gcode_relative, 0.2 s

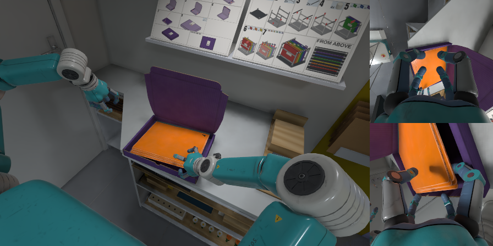R 494 -56 71, 41 62 -67, -85 -1 -52, 69, tips 0 -42 123, 51 0 122, 0 41 123, -42 0 123. L 473 278 237, 41 3 -91, 60 74 30, 36, tips 0 25 123, 25 0 123, 0 -25 123, -25 0 123. Base. Camera 78 -230 678, 68 31 -67, 46 -89 6

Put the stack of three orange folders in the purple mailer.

T1 G91 G1 X0.0 Y-0.7 Z1.7 A0.0 B0.0 C0.0 S73.7
T1 M100 (index) -4.0 0.0 0.9
T2 G91 G1 X0.0 Y0.0 Z0.0 A0.0 B0.0 C0.0 S35.8
